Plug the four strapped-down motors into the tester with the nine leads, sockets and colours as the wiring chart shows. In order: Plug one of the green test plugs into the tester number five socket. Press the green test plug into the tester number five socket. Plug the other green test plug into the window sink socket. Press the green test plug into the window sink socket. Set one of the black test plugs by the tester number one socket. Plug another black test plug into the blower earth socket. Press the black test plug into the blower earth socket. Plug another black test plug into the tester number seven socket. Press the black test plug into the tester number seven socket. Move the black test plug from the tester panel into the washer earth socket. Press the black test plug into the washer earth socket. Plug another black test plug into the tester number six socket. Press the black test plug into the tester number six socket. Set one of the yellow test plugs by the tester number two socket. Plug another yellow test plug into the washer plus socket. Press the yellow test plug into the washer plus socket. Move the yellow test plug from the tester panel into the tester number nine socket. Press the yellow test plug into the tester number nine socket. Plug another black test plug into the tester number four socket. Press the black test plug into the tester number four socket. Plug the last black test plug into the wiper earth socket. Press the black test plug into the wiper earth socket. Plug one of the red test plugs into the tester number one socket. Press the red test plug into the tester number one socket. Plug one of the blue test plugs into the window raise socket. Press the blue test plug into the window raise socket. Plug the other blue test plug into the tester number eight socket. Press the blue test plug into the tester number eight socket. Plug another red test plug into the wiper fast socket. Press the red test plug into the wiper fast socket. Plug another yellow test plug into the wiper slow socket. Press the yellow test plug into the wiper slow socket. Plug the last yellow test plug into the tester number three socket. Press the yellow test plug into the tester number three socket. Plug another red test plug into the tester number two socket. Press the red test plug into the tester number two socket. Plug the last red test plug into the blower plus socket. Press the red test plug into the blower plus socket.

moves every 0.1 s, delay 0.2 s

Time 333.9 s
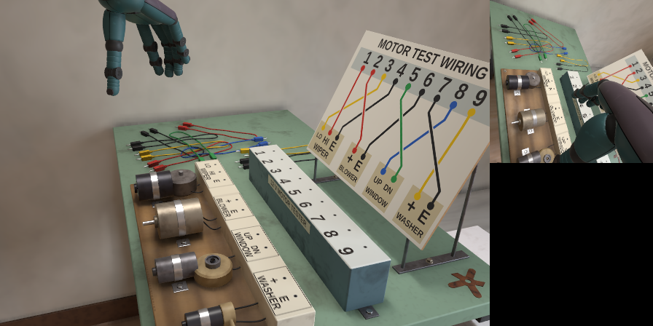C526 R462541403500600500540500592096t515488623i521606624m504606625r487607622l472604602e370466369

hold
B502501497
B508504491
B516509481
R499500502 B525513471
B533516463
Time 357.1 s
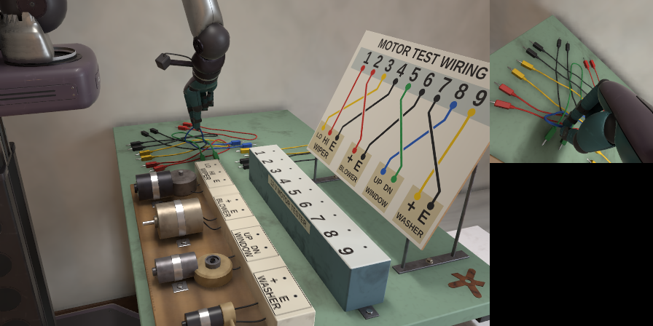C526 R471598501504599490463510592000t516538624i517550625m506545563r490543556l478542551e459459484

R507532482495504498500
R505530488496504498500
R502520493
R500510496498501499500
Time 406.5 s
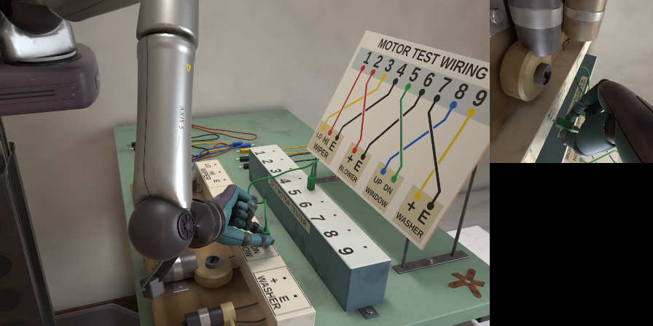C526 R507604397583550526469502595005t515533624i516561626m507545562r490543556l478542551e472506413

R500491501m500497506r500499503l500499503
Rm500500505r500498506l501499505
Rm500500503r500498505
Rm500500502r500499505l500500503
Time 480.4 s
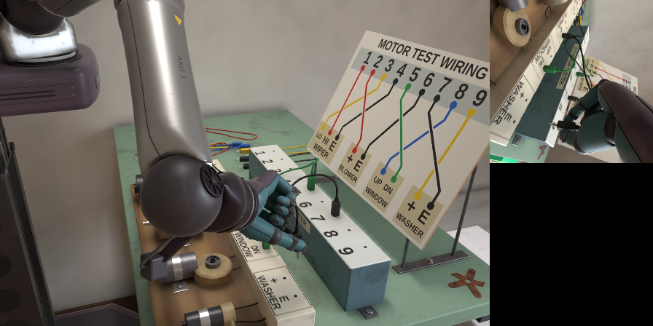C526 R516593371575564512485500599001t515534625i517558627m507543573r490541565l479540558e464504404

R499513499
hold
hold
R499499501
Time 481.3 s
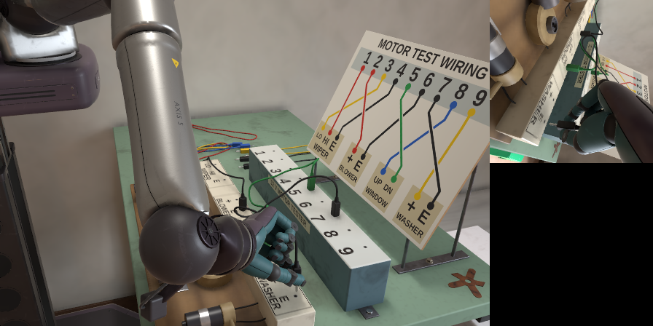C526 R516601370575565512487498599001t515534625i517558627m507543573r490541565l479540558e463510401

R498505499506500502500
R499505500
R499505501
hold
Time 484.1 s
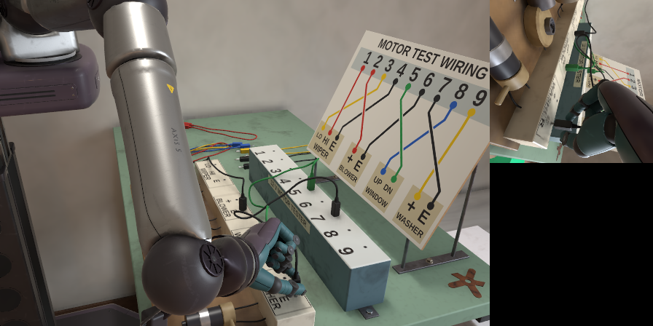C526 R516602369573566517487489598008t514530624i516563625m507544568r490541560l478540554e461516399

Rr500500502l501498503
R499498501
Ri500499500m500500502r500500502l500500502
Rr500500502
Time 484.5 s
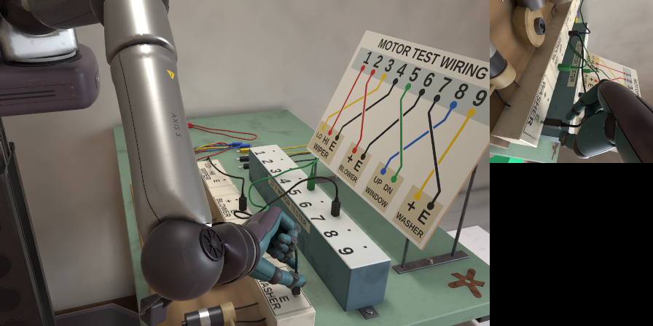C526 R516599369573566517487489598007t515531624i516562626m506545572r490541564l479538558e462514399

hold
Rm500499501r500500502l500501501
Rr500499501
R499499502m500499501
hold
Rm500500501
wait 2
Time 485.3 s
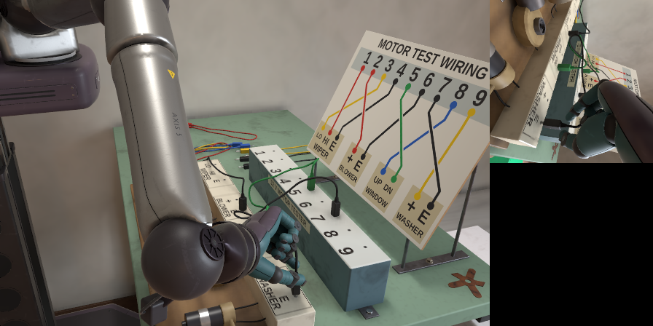C526 R516599369573566517487489598006t515531624i516562626m506543574r490540566l479539559e462514399

Rt500505500i500493500
hold
Ri501493499
Rt500504500i501493499
Rt500504500
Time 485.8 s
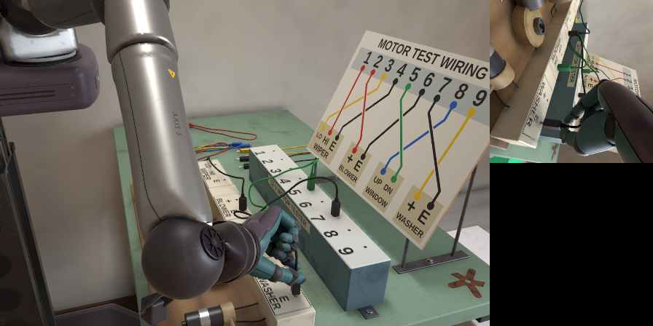C526 R516599369573566517487489598000t515536624i516556626m506544574r490540566l479539559e462514399

Rt500501500i500499500
Rt500508498i501492497m500500499
Rt501514496i502486495m500500497r500500497l500500497
Rt502518494i503482493l501500497
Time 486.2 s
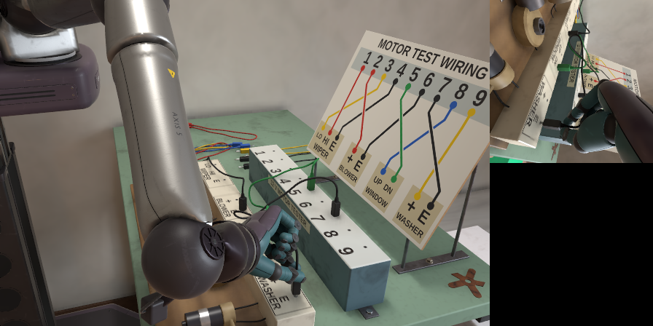C526 R516599369573566517487489598000t515537625i516554626m506544574r490540566l479539559e462514399

Rm500500497
Ri503482493m500500497r500500497l501501498
R499500500t502517493m500500497l500500498
R499502500i502481492m500500497r500500497l500500498
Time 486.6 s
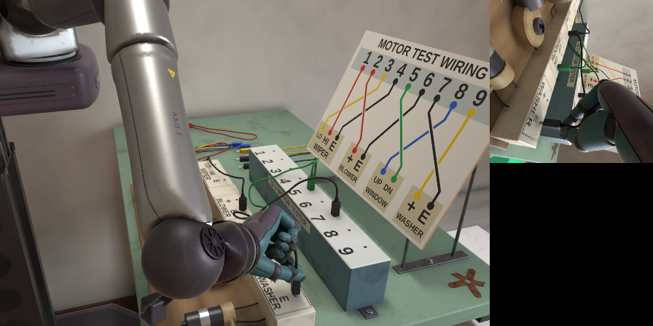C526 R516599369573566517487489598000t515538625i518553626m506544570r491540562l479540556e462514399

R499506500t502518493m500500497r500500497l500500498
R499509500m500500497l500501498
R499510500i501481492m500500497r499501497l500501498
R499511500t504517494m500500497l500501498
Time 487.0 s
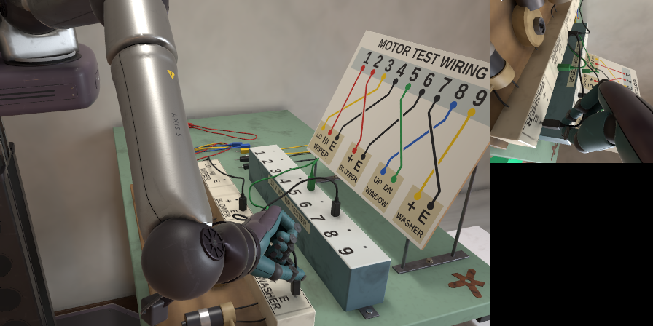C526 R517600369574565518486489598000t513539624i519552626m506544567r491540559l479540553e462515399

R499511500
R498511500
R498512500m500501499r500502499l500501499
R498511500
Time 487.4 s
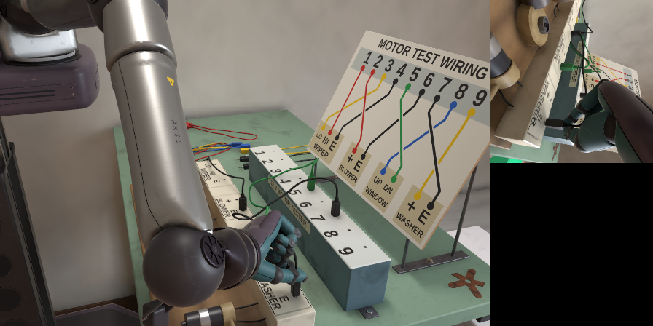C526 R517602369574565518486489598000t511541623i516553626m506544564r490541557l478541552e461517399

hold
hold
R498505501r500501500
R499501502t505509497i502487495m500500502r500500502l500499501
R499499502t505498500i500501499m500499507r500499503l501499503
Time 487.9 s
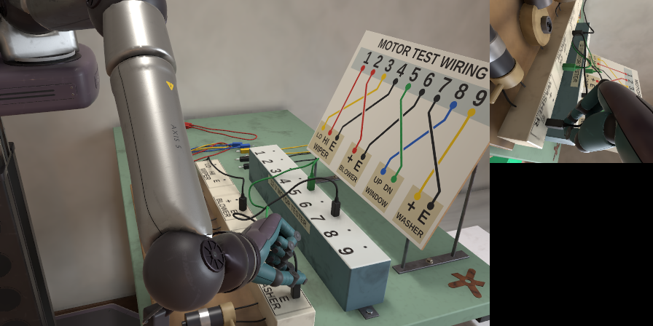C526 R517602369574565518486489598000t511541623i516553626m506545563r490542556l478542551e461517398

R499498502t504490501i499511500m500500508r500498508l501497506
R498498501t504489501i499512499m500500506r500499505l501498507
Rt503489500i498512499
R498497501t501495500i499505500m500500502r500500502
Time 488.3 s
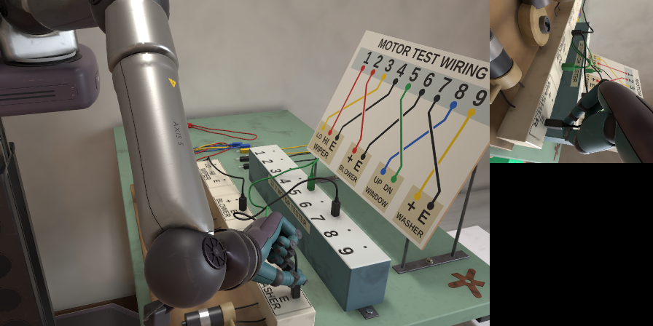C526 R517602369573566517487489598001t514535624i516558626m506544570r490541561l479540555e462516399

R496496501t500499500i500501500m500500502r500500502l500500501
R484488499l500500501
R472477499i500499500r500500502
R466464505499504504500t500501500m500499501
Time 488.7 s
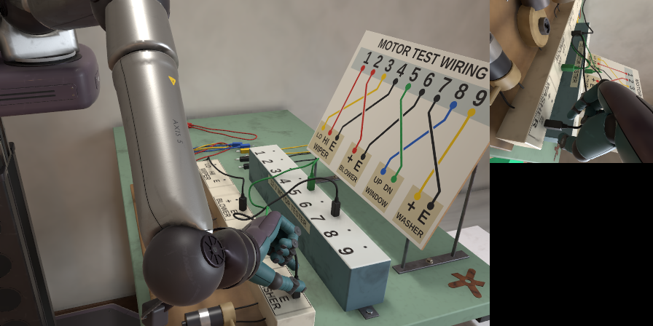C526 R516601369573566517487489598012t515528624i515565625m506544573r490541564l479539559e462514399

R468454515498508509500r500499501
R473451531498510514500e508426538
R477455544498512516500
R479464555499512517500
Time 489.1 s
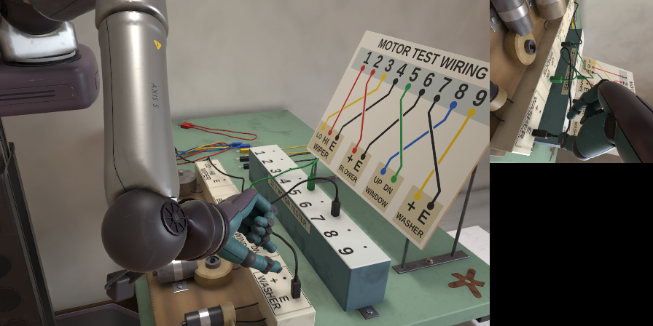C526 R506589371570570512493490599010t515529624i515565625m506543574r490540566l479539560e463495406

R479472561500512517500
R479480564501512517500
R479485565501512517500
R478489565502512517500
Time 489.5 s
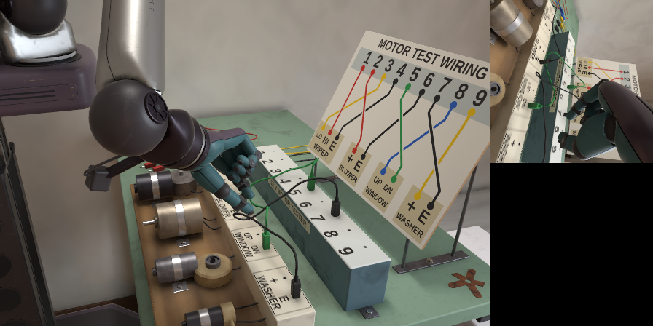C526 R498578389557582502509492599010t515529624i515565625m506543574r490540566l479539560e465473425

R478492565502512516500
R478493565503513516500
R479495565504513516500
R479496564505512516500
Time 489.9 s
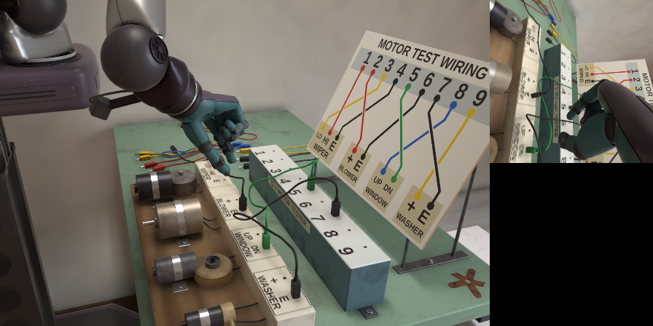C526 R490575411540592496525493597010t515529624i515565625m506543574r490540566l479539560e462460444

R479497564505512516500
R479498563505512516500
R479498564506512515500
R478499563507512515500
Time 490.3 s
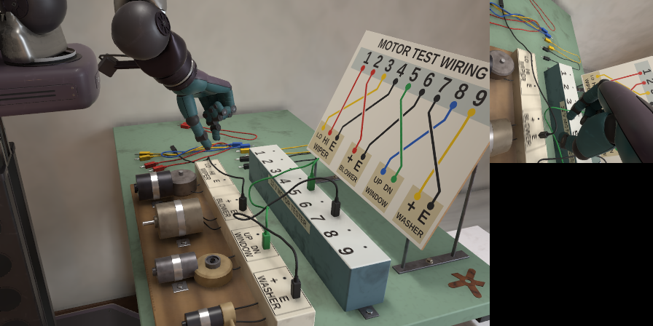C526 R483574432521598496540495591010t515529624i515565625m506543574r490540566l479539560e455452459

R478500563507512515500
R478502562508512514500
R479504562508512514500
R479506561509512513500
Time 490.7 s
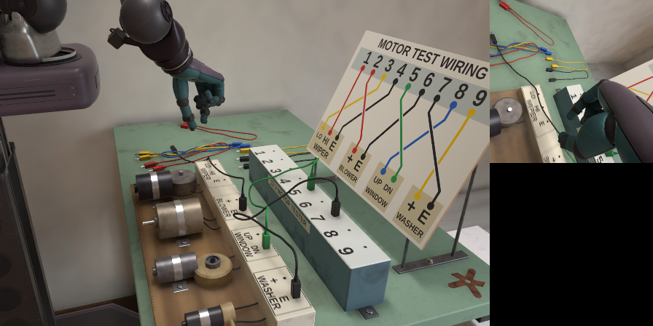C526 R475574454503600502554497584010t515529624i515565625m506543574r490540566l479539560e446446469

R479507561510512513500
R478510561510512513500
R478513560511512512500
R479518559511512512500e520517525
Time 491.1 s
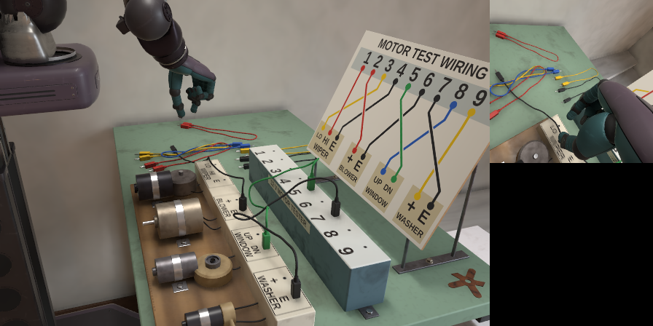C526 R467576476488598513566498575010t515529624i515565625m506543574r490540566l479539560e443445475

R479523556512512511500e531527529
R481531552512512511500
R482540547513512510500
R485548541513512509500
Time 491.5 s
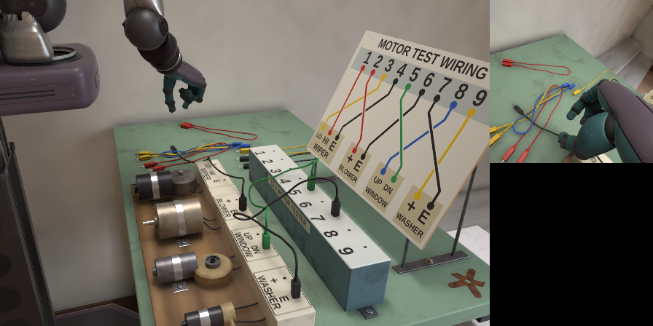C526 R459582497477593527576500565010t515529624i515565625m506543574r490540566l479539560e452453485

R487554534513512509500
R489555527513511508500e555590515
R491553521513511507500e546589507
R493547514511509505500
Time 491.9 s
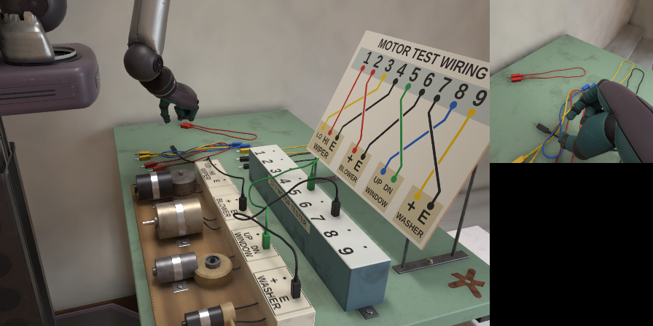C526 R454598512471585544584501554010t515529624i515565625m506543574r490540566l479539560e471478493

R495540508509508504500
R497526503506505502500
hold
hold
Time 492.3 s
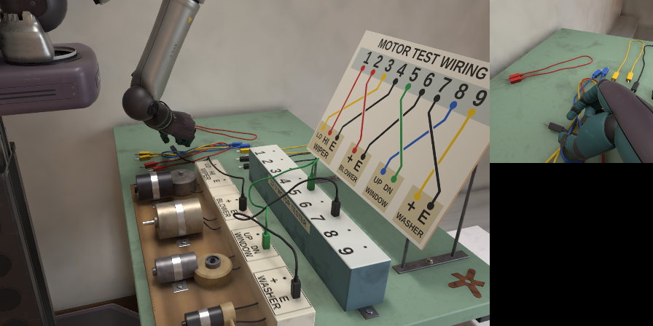C526 R452614517471577557589501545010t515529624i515565625m506543574r490540566l479539560e481502493

hold
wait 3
R500500498
hold
hold
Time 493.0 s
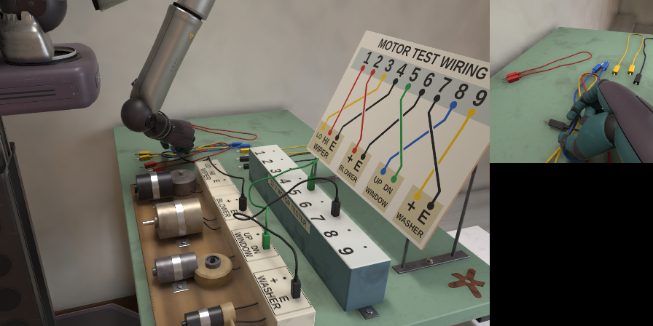C526 R452616517471576559590500544010t515529624i515565625m506543574r490540566l479539560e482504492

hold
R500502509498500499500
R500506517496500498500
R499511519495500497500
R498515513496501498500
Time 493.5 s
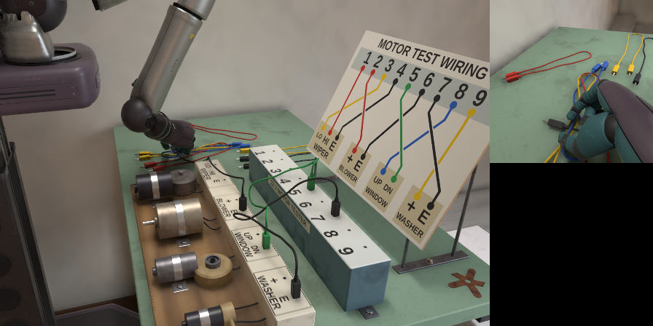C526 R452616519472576558590500544010t515529624i515565625m506543574r490540566l479539560e481503494

R498514506
R499511502499500499500
R499507500
hold
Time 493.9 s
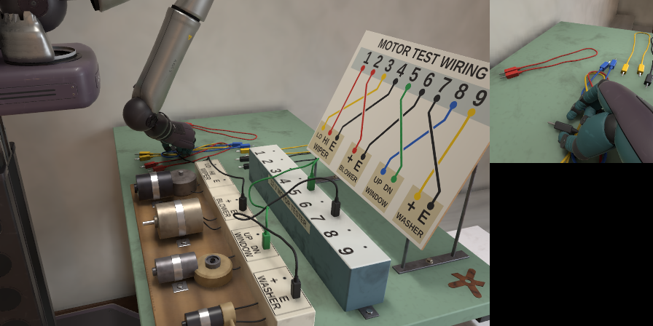C526 R452621523473579555590500543010t516529624i515565625m506543574r490540566l479539560e480506498

R499505500499500500500t498501500i499499500
Rt498507498i500493498m500500499r500500499l500500499
Rt499514496i501487496m500500497r500500497l501500497
R498505499t500517495i502484495
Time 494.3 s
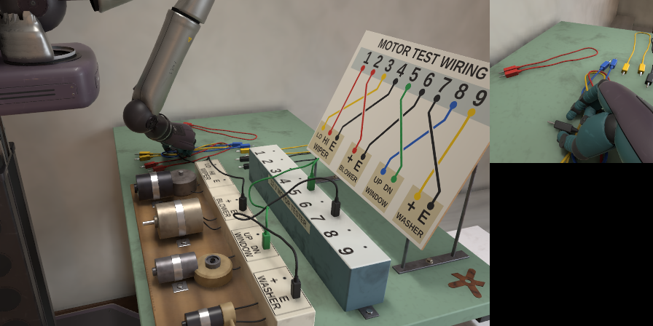C526 R452621523474580555590500544010t517529624i516564625m506543574r490540566l479539560e480506498

Rm500500497r500500497
Rt499506498i501494498m500500497r500500497l501500497
Rt499516494i502484494m500500497
Rt501529486i505472486m500500497r500500497
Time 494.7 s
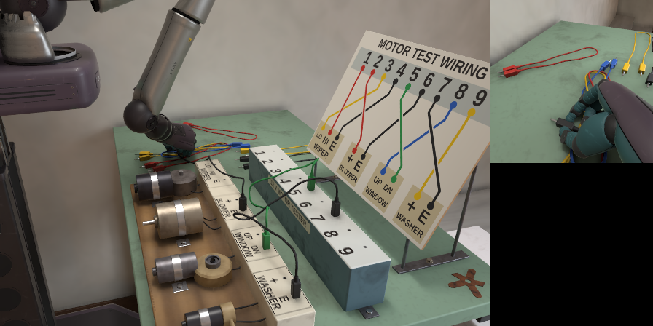C526 R452622523474580555590499544000t518536623i516559623m506543570r490540563l479539557e480506498

Rt503535481i507466480m500500497r500500497l500501498
Rt503535480i507465479m500500497
Rt503535480i507464479m500500497r500501498l500501498
hold
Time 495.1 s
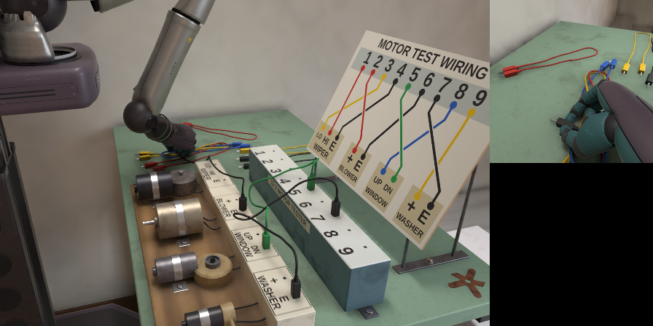C526 R452622523474580555590499544000t518538622i516558623m507544567r491540559l479540554e480507498

Ri507464479m500501498r499501498l500501499
hold
hold
Rm500501499r500502499l500501499
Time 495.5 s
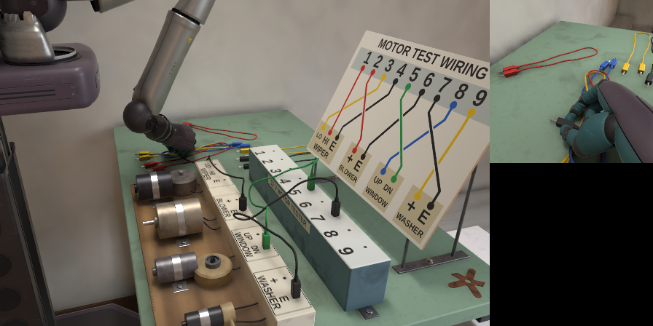C526 R452622523474580555590499544000t517539622i517559624m507545563r490542556l478542551e480507498

hold
R497502499499499501500
R495494498498493500500
R491485498497486499500e489477509
R485480496497481499500t504533481i508463477
R480481494497480498500t503530485i507467483r500501499
R476486493498480498500t502523490i505474488m500500498r500501498l500501499
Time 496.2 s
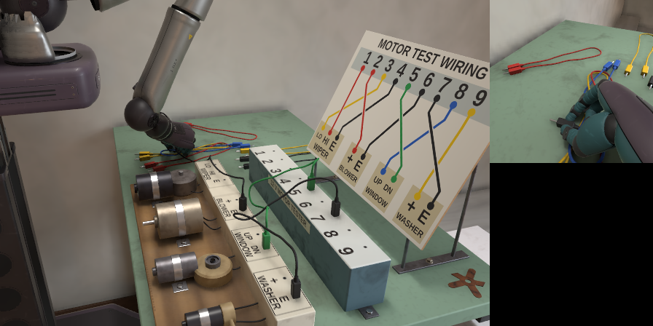C526 R450619523470581550585500552000t517539622i516559624m507545563r490542556l478542551e477501500

R474489492498479498500t500516494i503481493
R475488492498479498500m500500499r499501499l500500499
R478484491498479498500t501517494m500500501r499500500l500499500
R483479490498479498500
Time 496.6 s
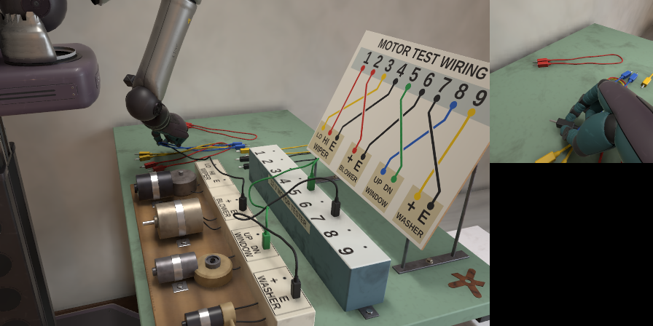C526 R442614520461583539571500571000t516538623i516559624m507545561r490543555l478543550e474495503

R488475491498479497500e479464506
R493473492498479497500e476459504
R496473493498481497500e475460502
R499481495499487498500t502520492i504479491r500500501l501500501
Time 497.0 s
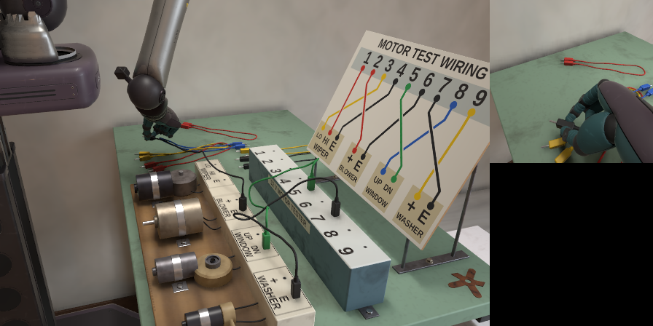C526 R436607517455585527551500586000t516537623i516559625m507545562r489543555l478542550e468483505

Rt501517493i503481493
R500497498
hold
hold
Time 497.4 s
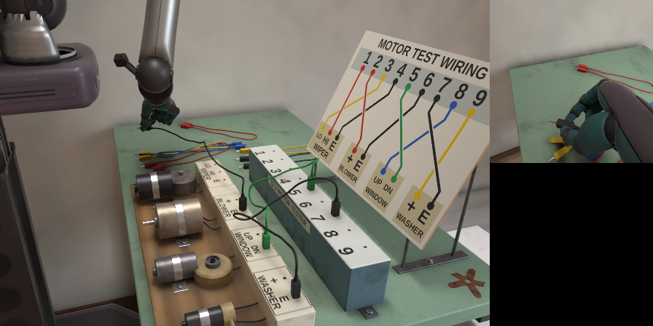C526 R436602515454587519538500592000t516538623i516559625m507545562r490543556l478542551e463476505

hold
hold
R508486491499498498500
R517472483498497496500
R527460474496495491500
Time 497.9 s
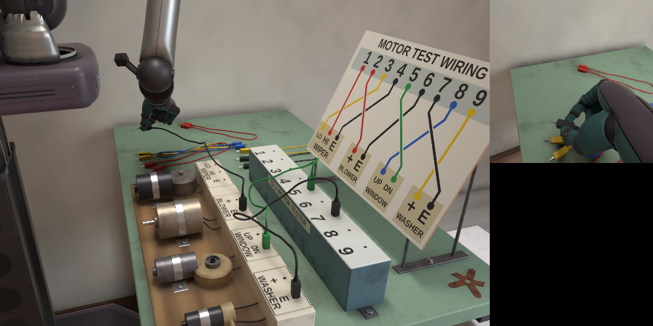C526 R436601515454587519538500593000t516537623i516559625m507545562r490543556l478542551e463475505

R533457468495493486500t502520492i504479491
R538459464494492483500t502524490i505475488m500500501
R541463462494491482500t503528487i506471485
R543468459495491482500t504531484i507467482
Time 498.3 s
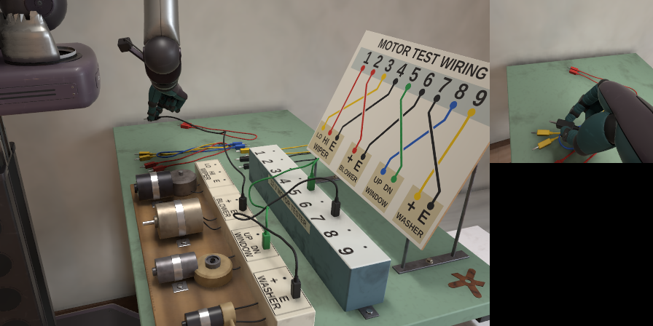C526 R446589507464592513532500595000t516538623i516559625m507545562r490543556l478542551e451457495

R545473458495491482500t505535481i508464479
R546478456495491482500t505538477i509461475e489488483
R547483455496491482500e497494486
R547487454496491481500t505535480i508463478e506500487
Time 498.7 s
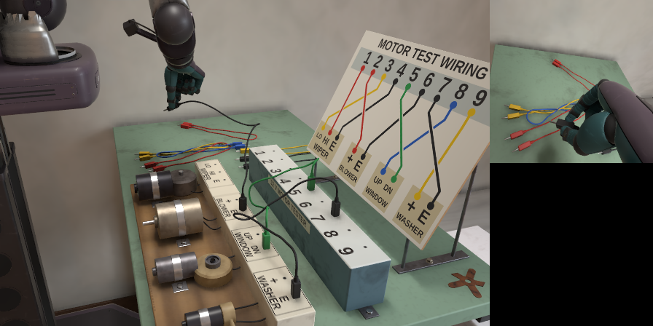C526 R462579493483599504522499598000t516538623i516558625m507545563r490543556l478542551e443448487

R547491454497491481500t504531484i507466481
R548494453497491481500t502524489i505473487m500500499r500501499l500500499
R548497453498491481500t501516494i503480492m500500498
R548499453498491481500t501515495i503482493m500500499
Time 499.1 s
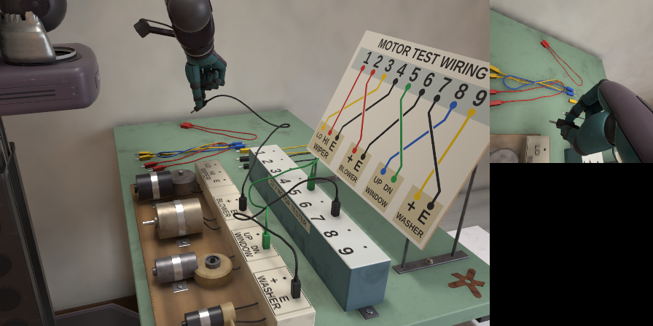C526 R479574478505600500511500599000t516538623i516558625m507545563r490543556l478542551e447449482

R548500453499491481500i503483493
R548501453500491481500
R548502453500491481500
R548503453501491480500t502518493i503483493m500500501l501500501
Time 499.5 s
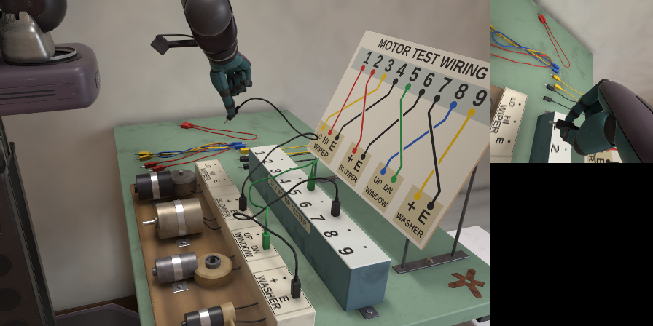C526 R497574462527596500501500600000t515537624i516558625m507545561r490544555l478542550e457454475

R548504453501491480500
R548505452502491480500
R548507453502491481500
R547511453503491481500i503482492r500499500
